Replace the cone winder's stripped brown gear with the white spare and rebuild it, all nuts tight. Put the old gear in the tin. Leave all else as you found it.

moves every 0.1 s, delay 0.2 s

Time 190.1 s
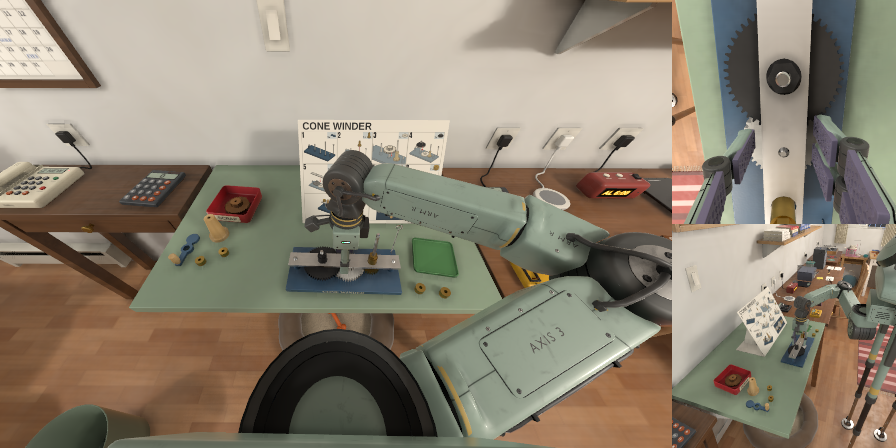C548 R504619326500600500504500600051e582561280 E501549

R510449497500496500497
R519446496500492500500
R527451493499489500495e503484473
R536462490499485500500e504481459
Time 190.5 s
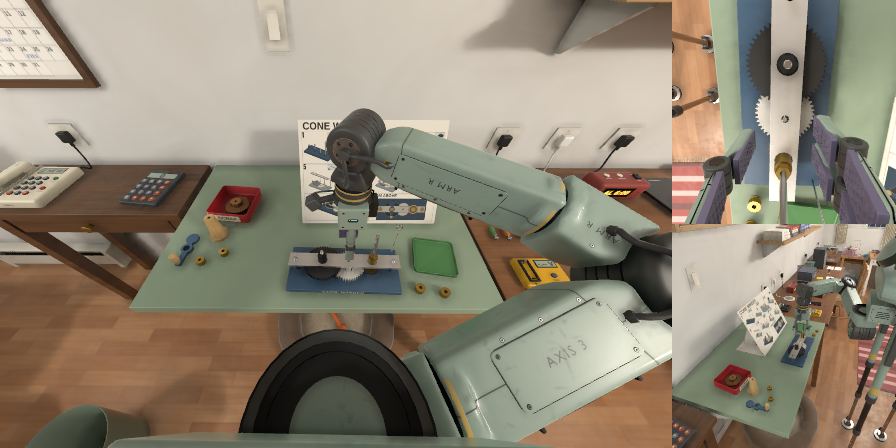C548 R507599325500600501499499600048e581554276 E501549

R543472488499482499497e504484453
R550483487499480499500e505492448
R553495486500478500497e504502448
R554507486500477500500e502505448
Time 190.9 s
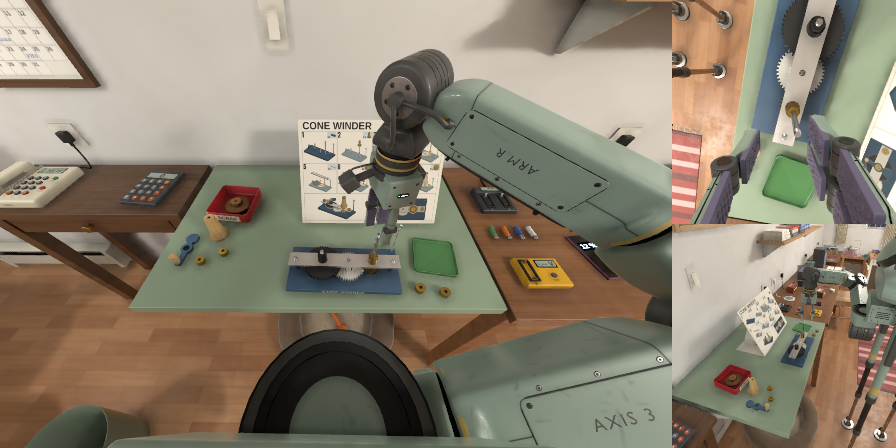C548 R524584321500600500476500597042e583548260 E501549

R555517486500477499497e498504449
R551526487500479499500e495503454
R546534487499481499500e498514463
R542543488500482499500e499521471
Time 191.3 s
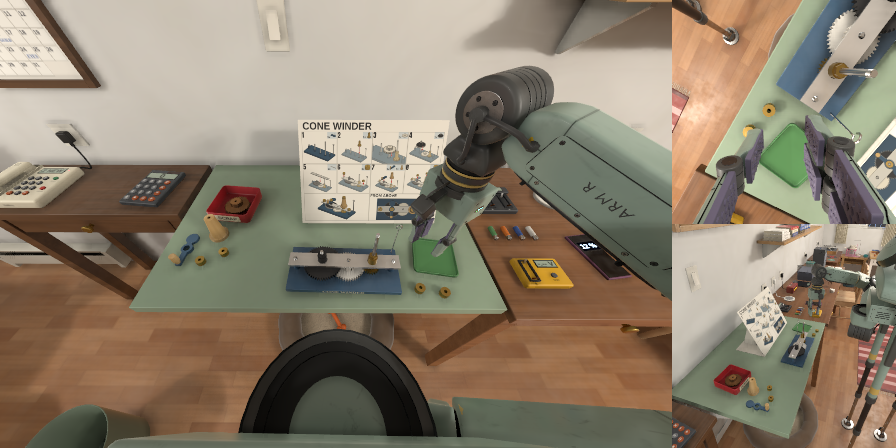C548 R547588315499600500445499584036e584549237 E501549

R535549491500485499497e499519475
R525552494500489499500e500519482
R516551496500493499500e502523489
R508541498500496499500
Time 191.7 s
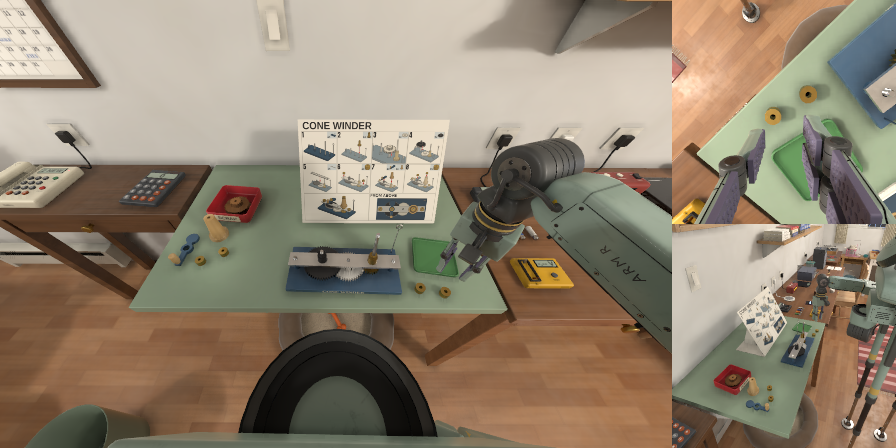C548 R564607310499600500427500568033e583557223 E501549

R503530499
R500514500
hold
hold
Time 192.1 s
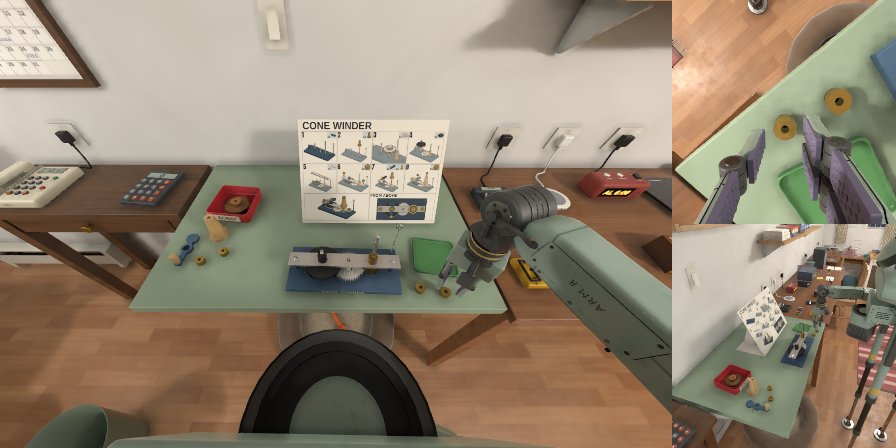C548 R567623309500600499423500564033e584565221 E501549

hold
R500508500
R500515500
R499516501
R499512501
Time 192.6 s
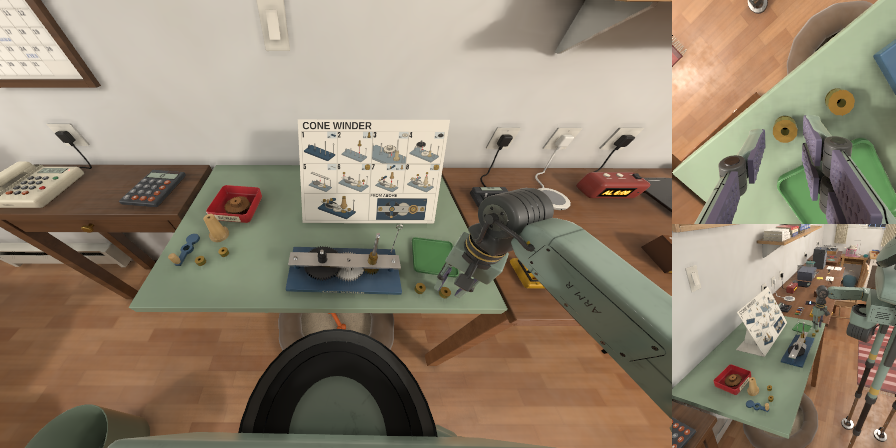C548 R567625309500600500423500564033e584566221 E501549

R500507500
hold
hold
R500500500500500500484
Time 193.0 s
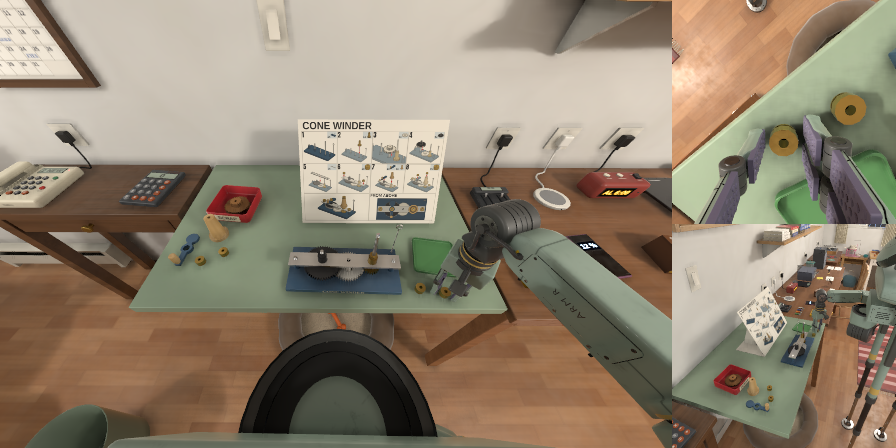C548 R567630309500600500423500564033e584569221 E501549

hold
hold
hold
hold
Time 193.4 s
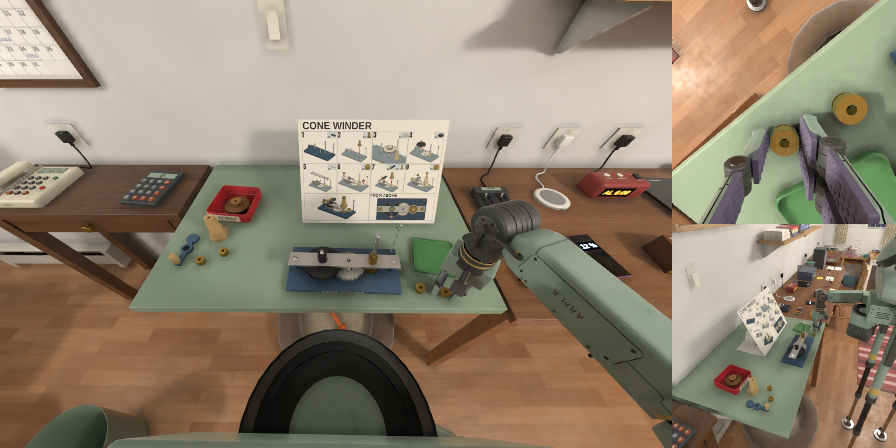C548 R567630309500600500423500564024e584569221 E501549

hold
R500500500500500500493
R500500500500500500504
hold
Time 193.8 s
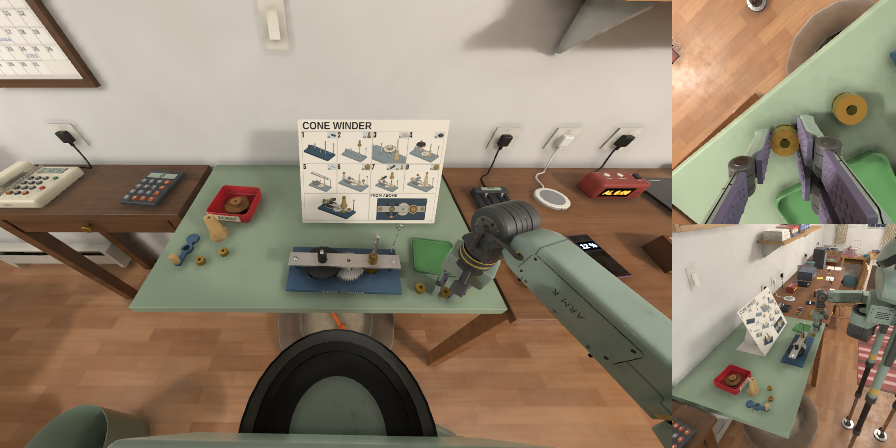C548 R567630309500600500423500564022e584569221 E501549

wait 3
R498492500500499500500
R496483502500497500500
R489477506500490500500
R481476510500483500500
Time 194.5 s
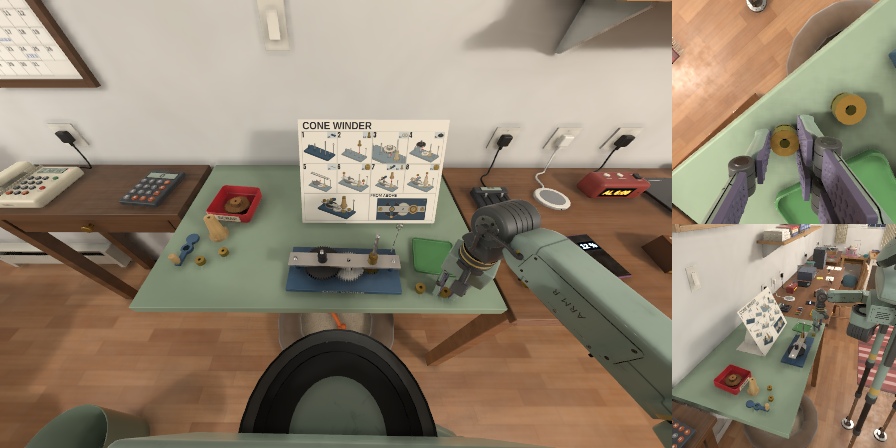C548 R566629309500600500423500564022e584568221 E501549

R472477513500477500500
R466477516500473501500
R464479518500470501500
R464482518500469500500
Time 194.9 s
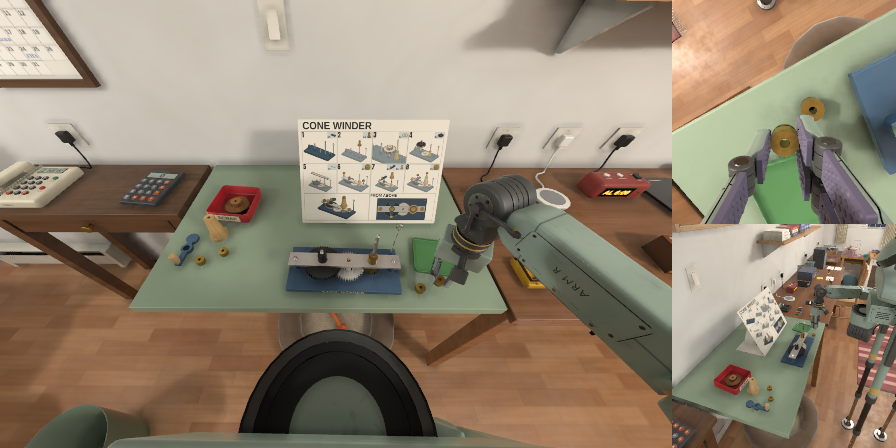C548 R559619313501600500410500544022e585563227 E501549

R465486517500471500500
R468490515500473501500
R476495512500479501500
R483499509500486500500
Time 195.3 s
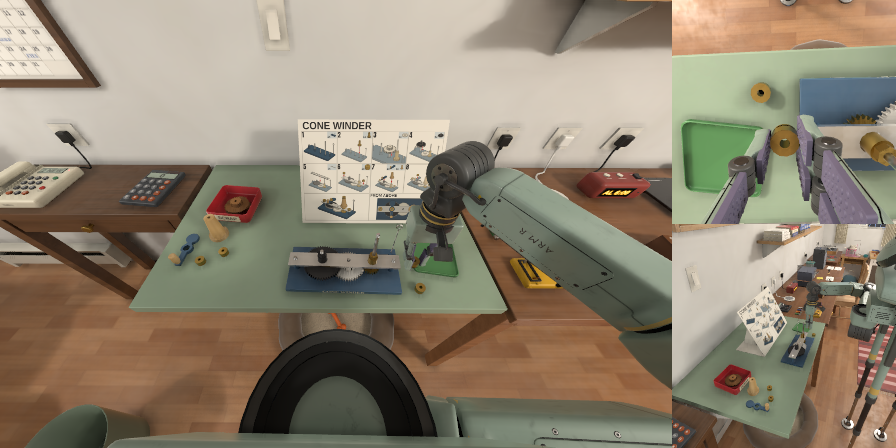C548 R543611321501600500400501501022e587560243 E501549

R491504505500493500500
R496508501500497500500
R499506500
hold
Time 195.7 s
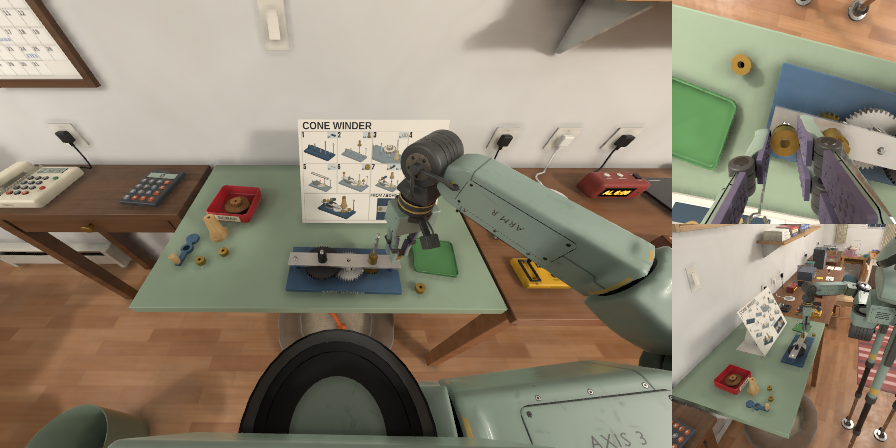C548 R535610325500600500402500478022e587561252 E501549

hold
hold
R501501500
R501503500
R500504500
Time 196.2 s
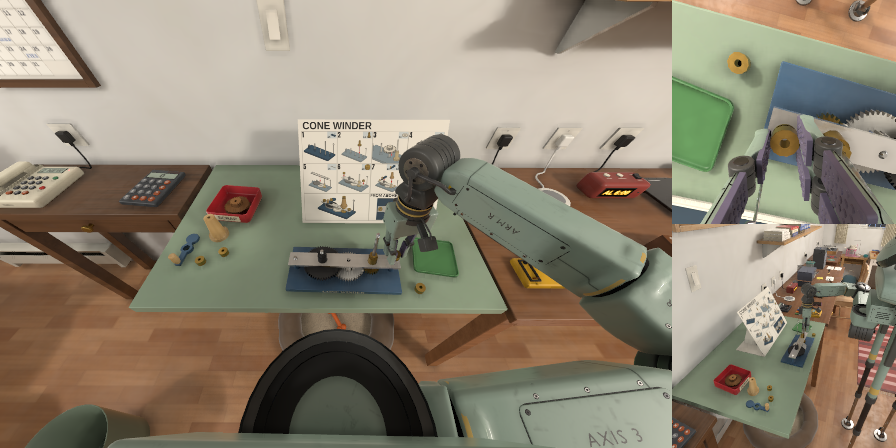C548 R535612325500600500403500477022e587562252 E501549

R500504500
R500503500
R500503500
R500502500500511500500
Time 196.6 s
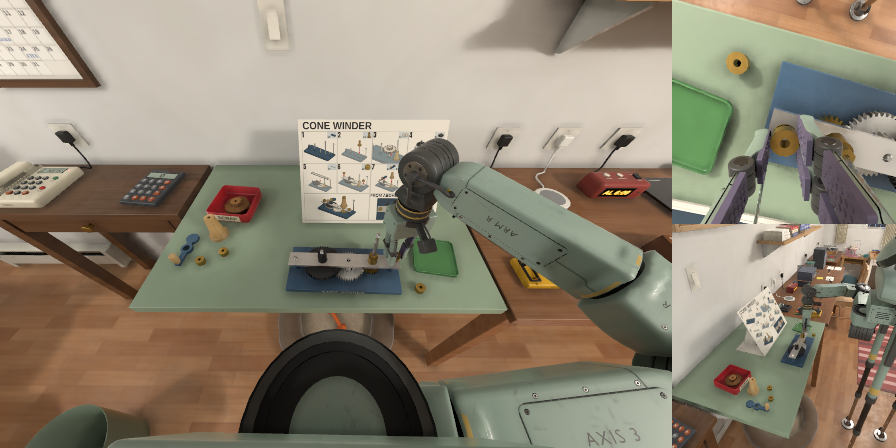C548 R535613325500600500403500477022e588562252 E501549

R500502499500529500500
R500502499500543500500
R500501500501547501500
R500501500501547500500
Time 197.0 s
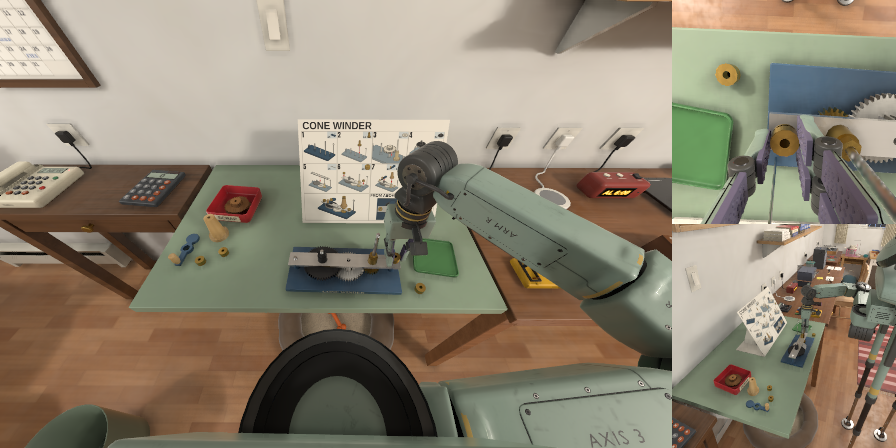C548 R535615325500600500400500506022e587561252 E501549

R500501500500548500500
R500501500500548500500
R500501500500548500500
R500501499500548501500
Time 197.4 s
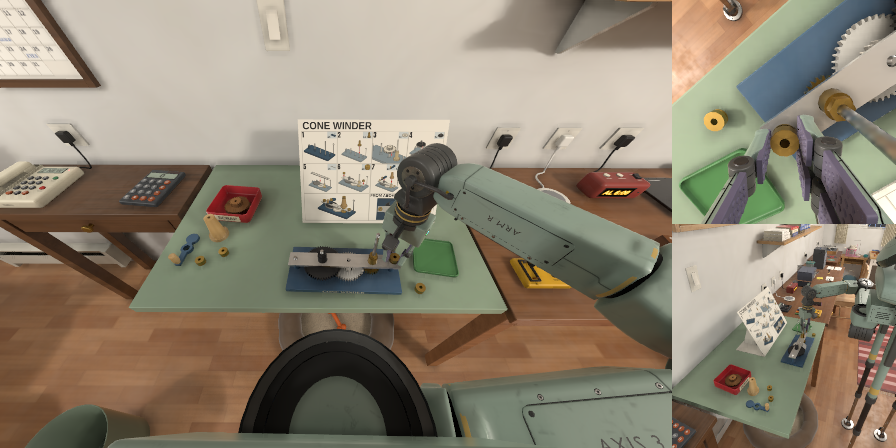C548 R535615325500600500428500570022e586555250 E501549

R500501500500548501500
R500501500500548500500
R500502500500548500500
R500502500500548500500
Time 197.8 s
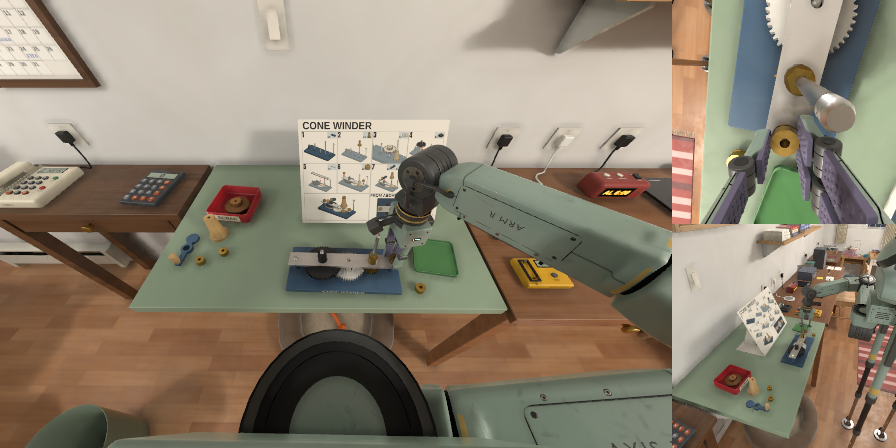C548 R535616325499600500492500600022e584548249 E501549

R500503500500548500500e495488499
R500502500500547500500e498496501
R500502500500547500500e500502502
R500502500500547500500e500503502
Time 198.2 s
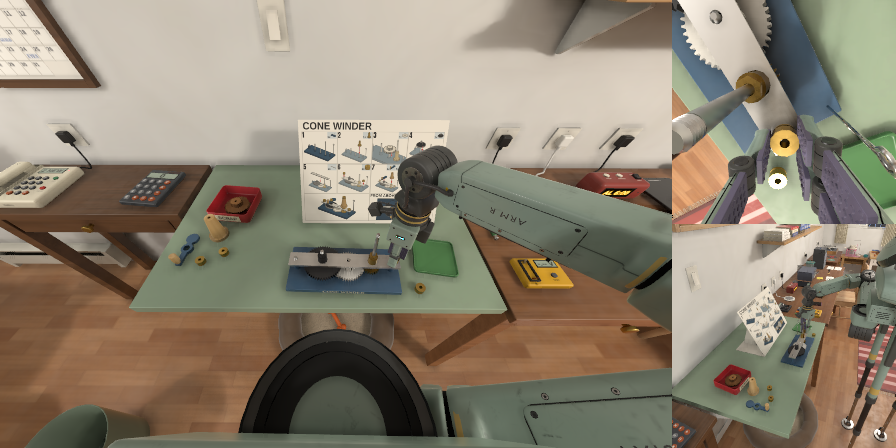C548 R535616325499600500560500580022e581541248 E501549

R500501500500548500500e500503502
R500501500499547500500e501501501
R500501500499549500500e501502502
R500501500500548500500e501502501
